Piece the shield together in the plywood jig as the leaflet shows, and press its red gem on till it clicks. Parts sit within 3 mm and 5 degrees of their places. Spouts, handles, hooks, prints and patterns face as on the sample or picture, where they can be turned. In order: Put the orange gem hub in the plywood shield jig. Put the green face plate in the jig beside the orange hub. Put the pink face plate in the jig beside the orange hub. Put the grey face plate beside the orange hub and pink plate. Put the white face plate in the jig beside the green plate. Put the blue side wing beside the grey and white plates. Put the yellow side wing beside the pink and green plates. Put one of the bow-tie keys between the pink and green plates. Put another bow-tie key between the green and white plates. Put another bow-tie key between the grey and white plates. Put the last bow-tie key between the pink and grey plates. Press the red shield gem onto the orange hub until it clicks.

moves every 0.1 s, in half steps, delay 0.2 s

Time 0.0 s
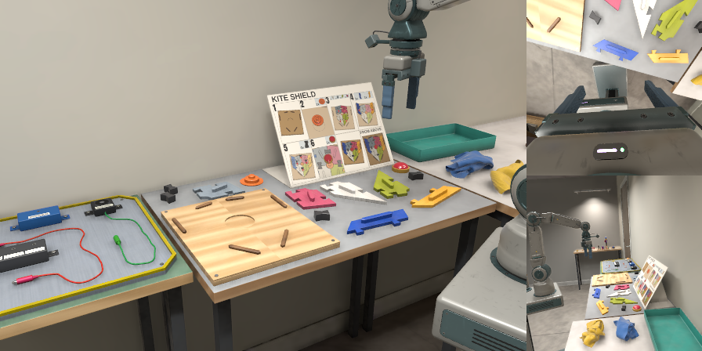C521 R577565514500600500566500575110e628487445

hold
R500494500
R500482500e500482500
R500464500e500464500
R500450500e500452500
R500444500e501454497
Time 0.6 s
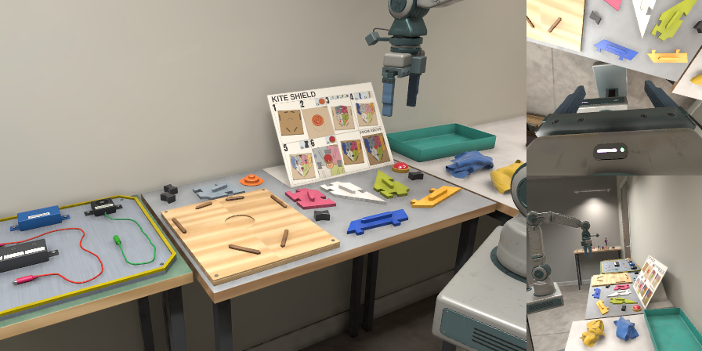C521 R577562514500600500566500575110e628486445

R500450500e500456500
R500454500e500456500
R500464500e499456503
R500478500e499464503
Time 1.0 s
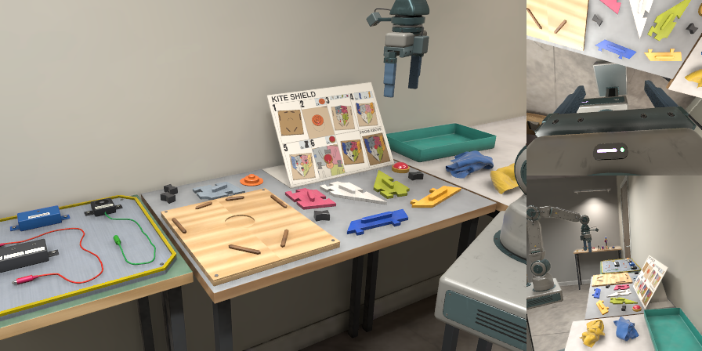C521 R577552514500600500566500575110e628477445

hold
hold
hold
hold
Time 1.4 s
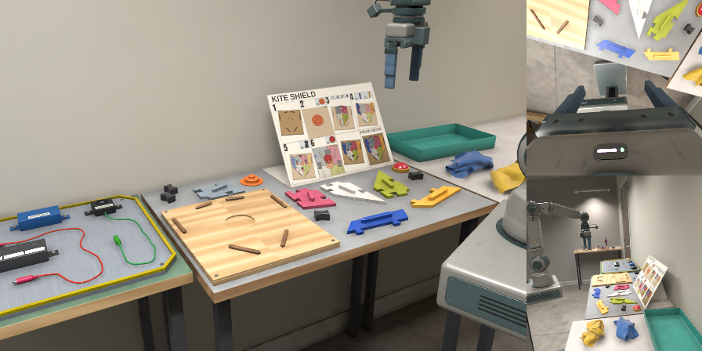C521 R577548514500600500566500575110e628470445

hold
B500500502
B500500509
B500500523
B500500539
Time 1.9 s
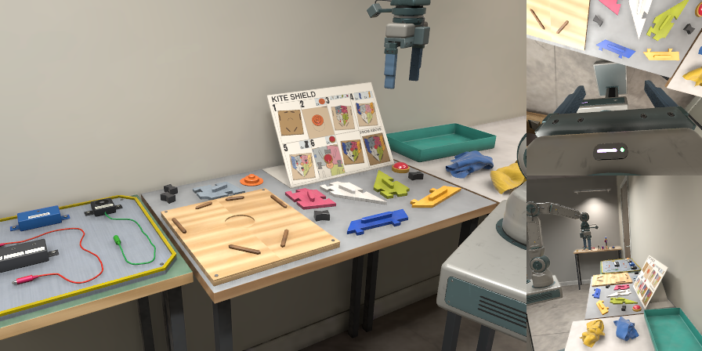C521 R577548514500600500566500575110e628470445

B500500554
R497500499 B500500564
B500500573
B500500578
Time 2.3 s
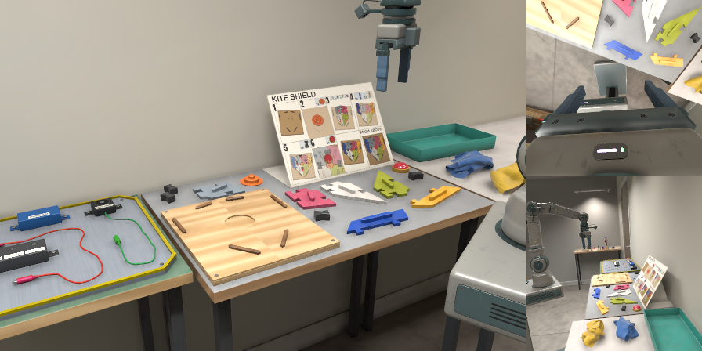C521 R569548506500600500557500582110e627470444

B500500582
B500500581
B500500578
B500500571
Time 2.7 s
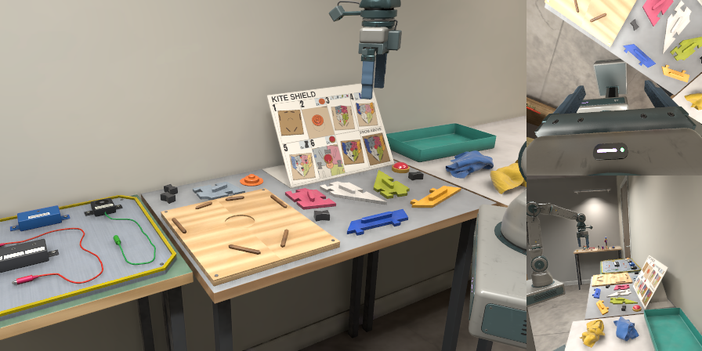C521 R555548489500600500538500593110e625470441

B500500563
B500500551
B500500537
B500500521
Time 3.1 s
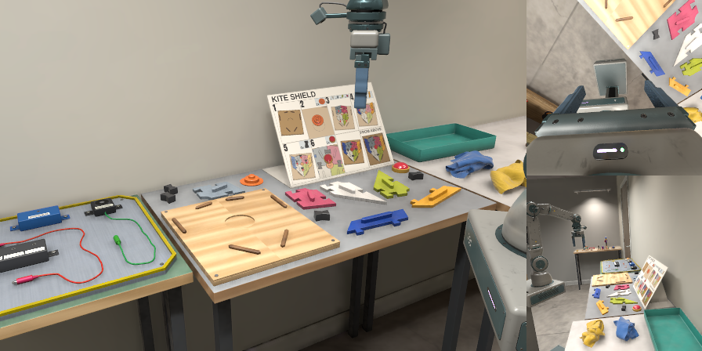C521 R546548471500600500519500598110e624470437

R501500502 B502500507
R501500504 B511500500
B524500498
B539500499
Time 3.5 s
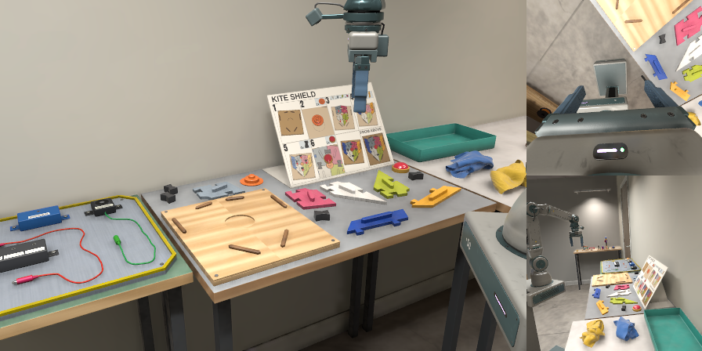C521 R544548466500600500514500599110e624470436

R494502500 B552500499
B561500499
B565500499
B565500500
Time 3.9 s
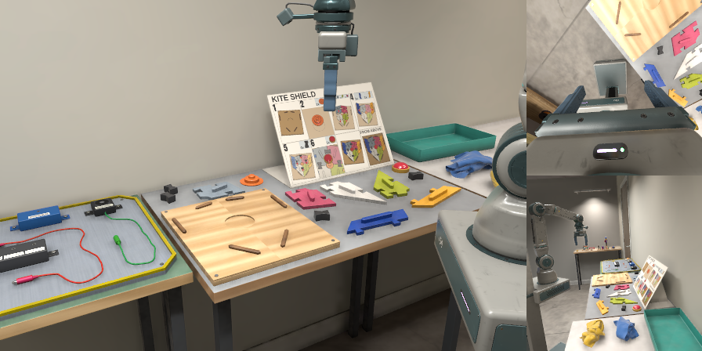C521 R528548469500600500514500599110e611470438

B562500500
B555500500
B545500500
B531500500
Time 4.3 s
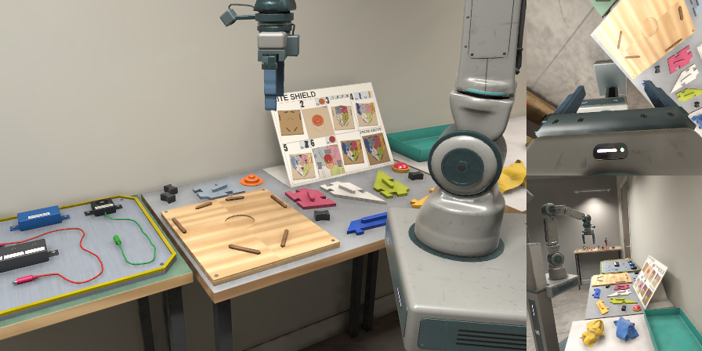C521 R502548473500600500514500599110e585470442

B516500500
hold
hold
hold
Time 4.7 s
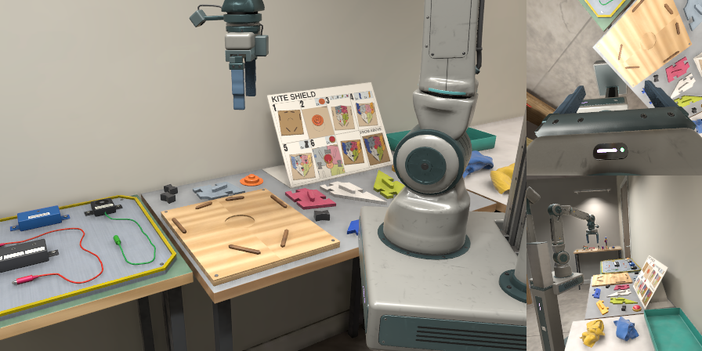C521 R491548475501600500514500599110e571470444

hold
hold
hold
R500506511500506500500
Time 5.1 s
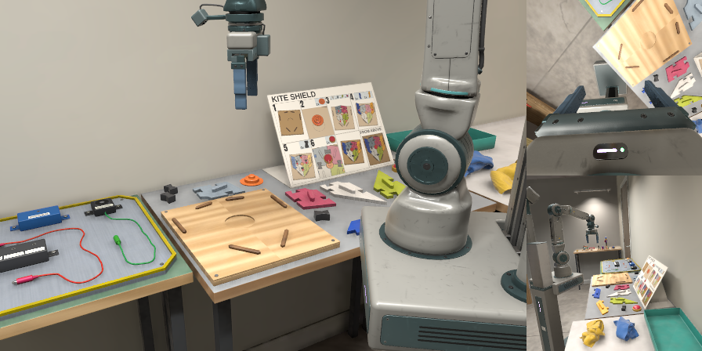C521 R492548475500600500514500599110e571470444

R499512526500514500500
R498524552500530500500
R498532575500544500460
R498546599500556500460
R497554612500564500475
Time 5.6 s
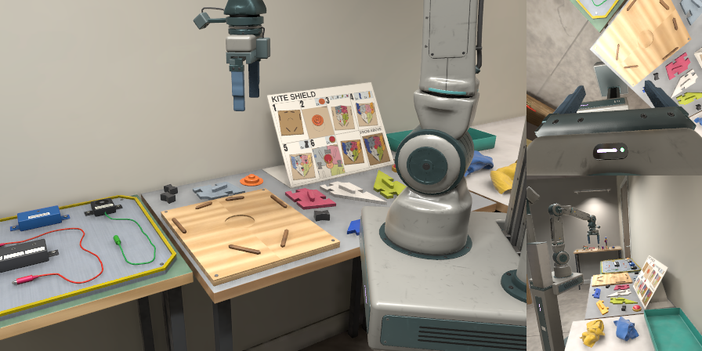C521 R492550479500600500524500597110e569471446

R497564618500568500500
R497570620501570502500
R497578620503570501500
R497582620502570499500
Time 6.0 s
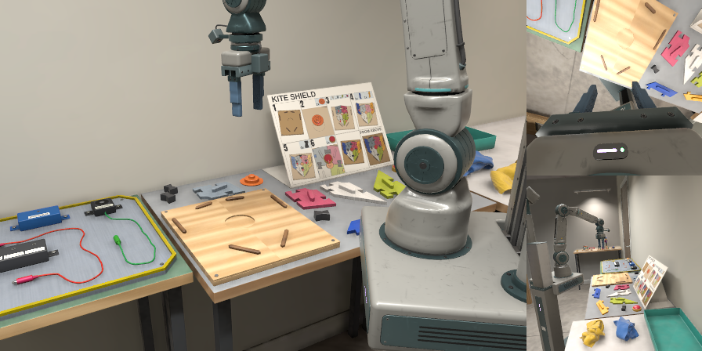C521 R491560500500600499562500578064e559472455

R496586621502570499500
R496590621503570501500
R497592620503570501500
R497592618501568502500
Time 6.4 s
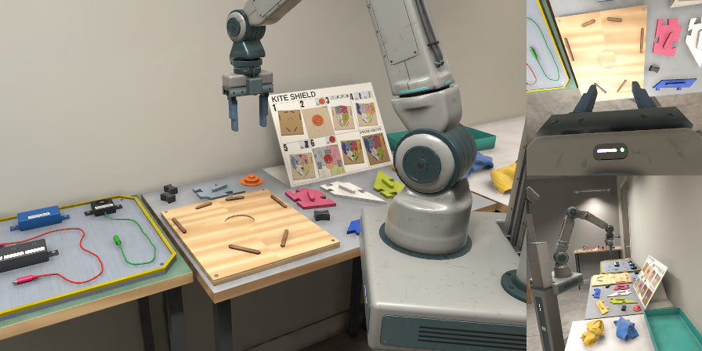C521 R490576524501600499592500540064e545478469

R495592619501568502500
R496592621503570501500
R495590619502570499500
R495586619502570499500
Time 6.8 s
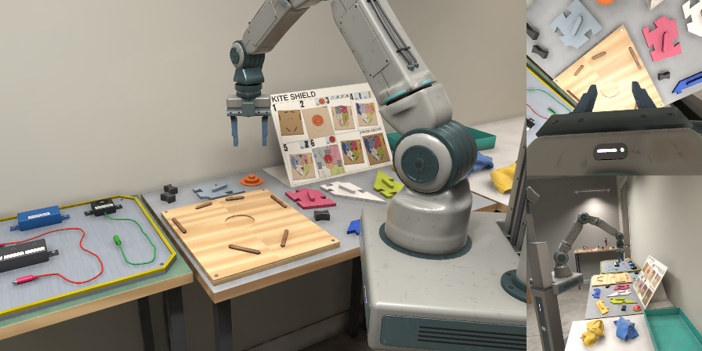C521 R490595548500600499600500493064e532491486

R495580619503568501500
R495574619503568501500
R494568611501564502500
R494562598501558502500
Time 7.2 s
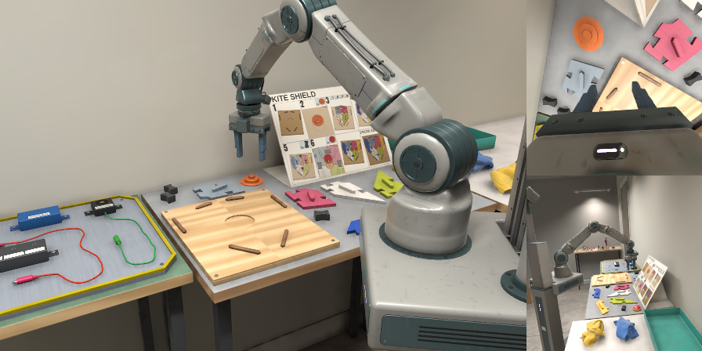C521 R489612572501600500585499447064e522512503

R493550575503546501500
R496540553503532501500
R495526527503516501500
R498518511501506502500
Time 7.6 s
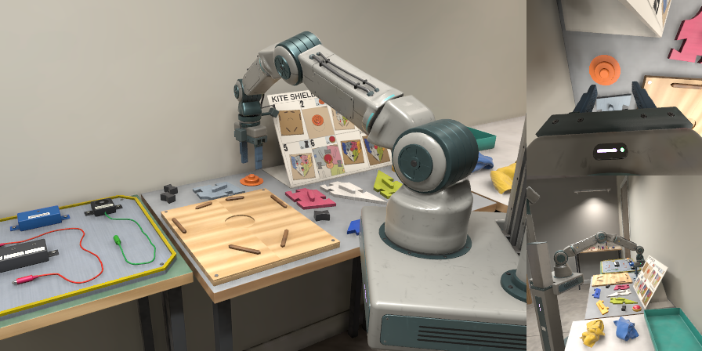C521 R489625592501600499557499418064e520535516

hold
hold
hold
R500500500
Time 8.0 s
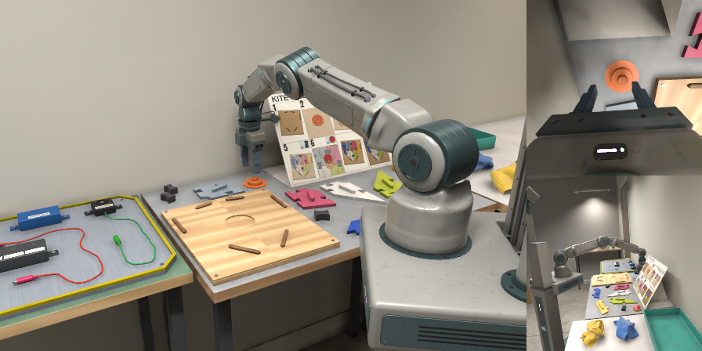C521 R488629596500600500551500414064e520542519

hold
R503502497
R508502488
R515506477
R521508469
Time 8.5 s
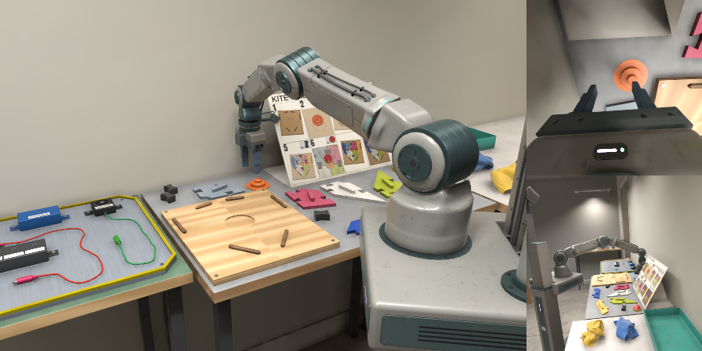C521 R488629596500600500551500414064e520541519

R522510468
R520512473
R513524483
R505540492
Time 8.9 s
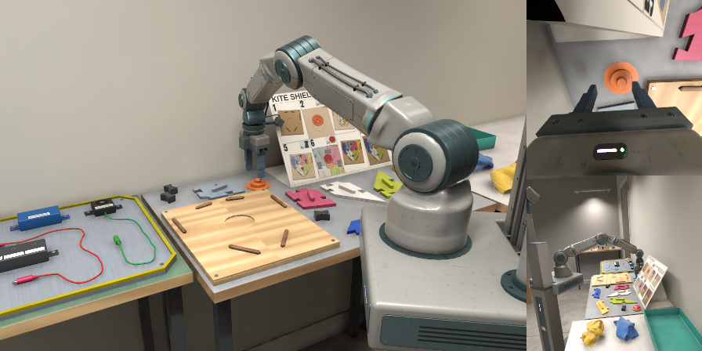C521 R492630591500600500551500414064e520534516

R501544497
R502532499
R501514502
hold
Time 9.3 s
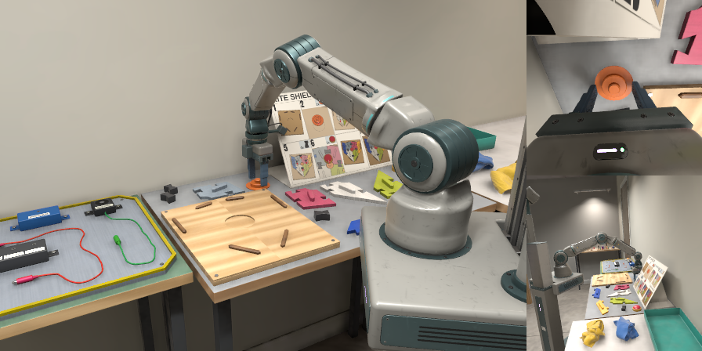C521 R493637588500600500551500414064e519535516

hold
hold
R500500500500500500460
R500500500500500500460
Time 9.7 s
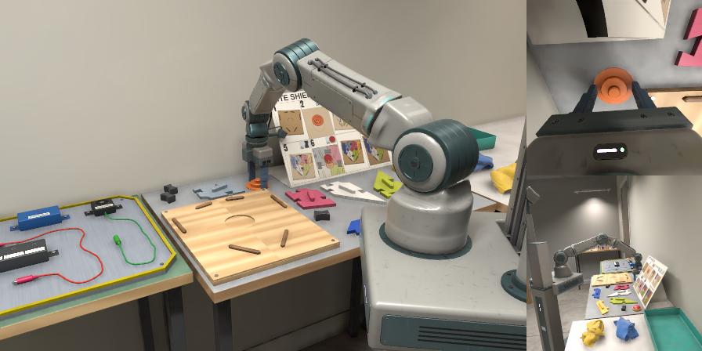C521 R493639588500600500551500414064e519537517

R500500500500500500460
R500500500500500500490
R500500500500500500490
R500500500500500500490
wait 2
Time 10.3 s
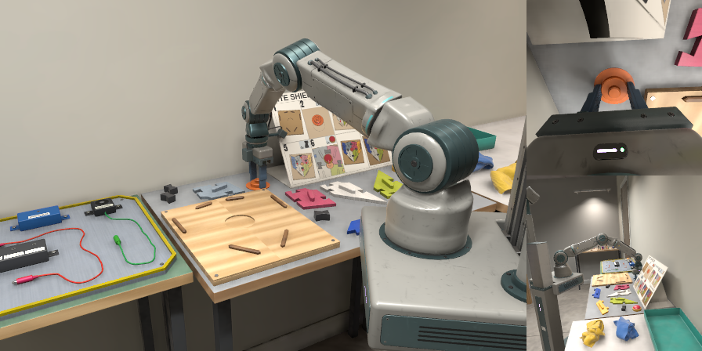C521 R493639588500600500551500414046e519537517

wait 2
R500484500
R499466498
R498446490
R497438475
R492446450
R486464422500502500500e494426449
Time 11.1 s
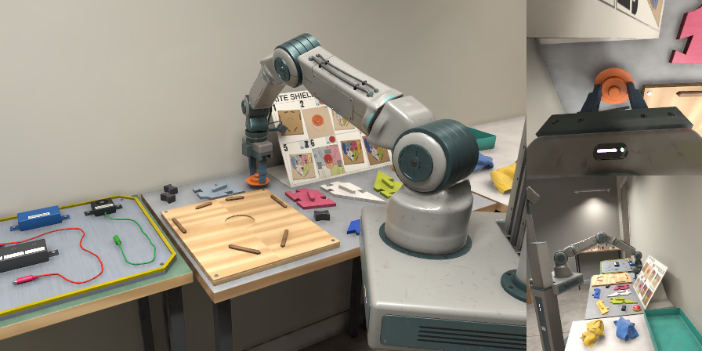C521 R493633588500600500551500414046e519533515

R482484394
R480494375500502500500
R481498366
R480500365500502500500
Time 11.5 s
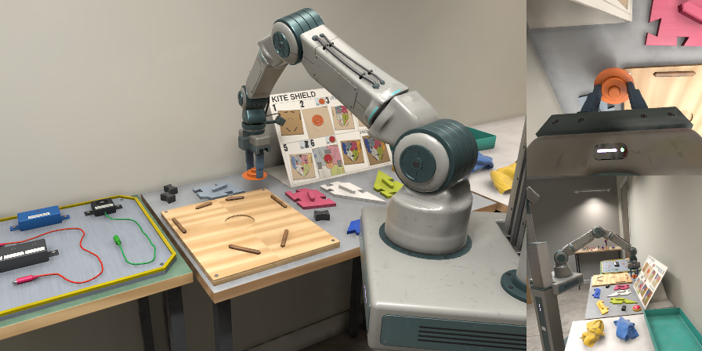C521 R491626574500600500550500414046e518519506

R478500365
R479500367497502499500
R479502373497502499500
R482506387
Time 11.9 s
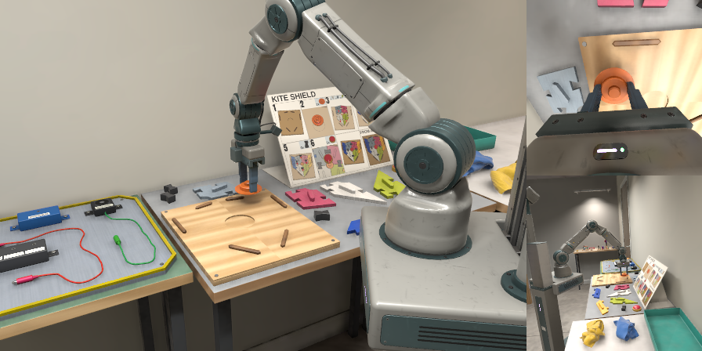C521 R487626547500600501550501413046e515506490

R485520414500502500500
R491532440
R495534468
R498528488
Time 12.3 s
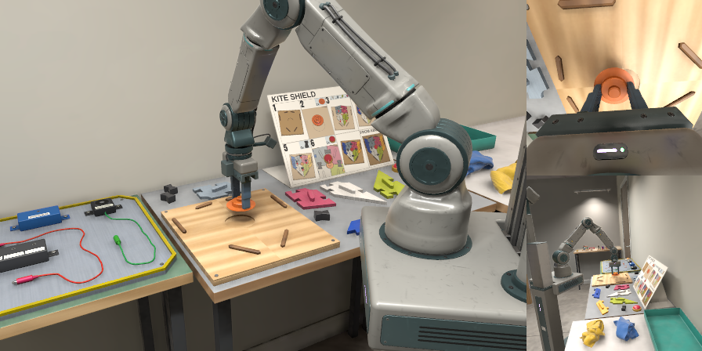C521 R483627524500600500549500413046e513501477

R499516498
hold
hold
hold
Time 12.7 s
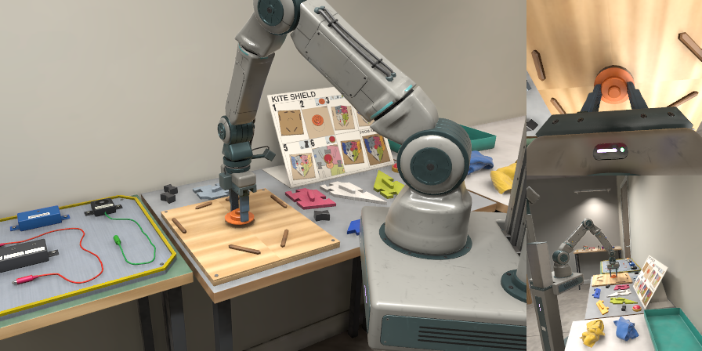C521 R483633520500600500548500412046e510503477

R500506500
R502512499
R502514499498500501500
R501512502
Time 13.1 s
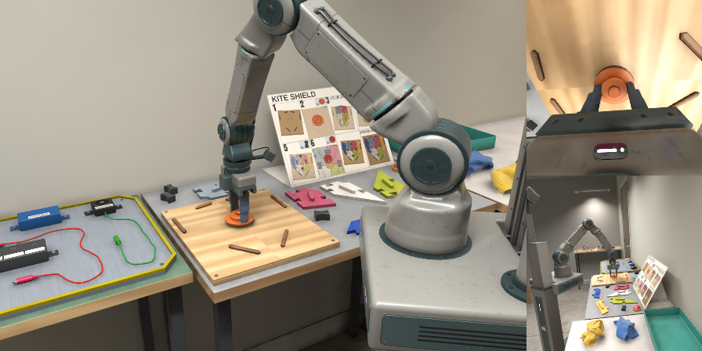C521 R483634520500600500548500412046e510503477

R501510502
hold
hold
R500500500
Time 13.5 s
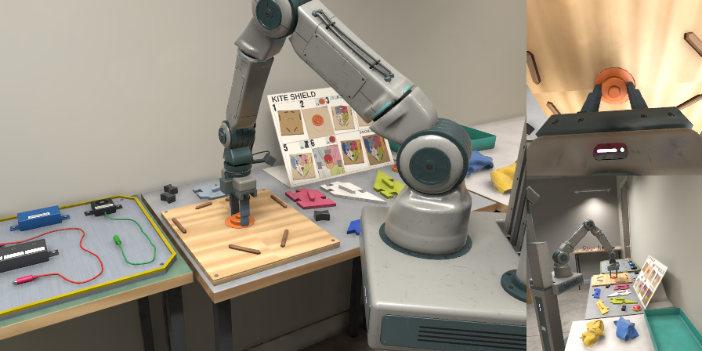C521 R483636520500600499548499412046e509505479

hold
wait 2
R500500500500500500512
hold
hold
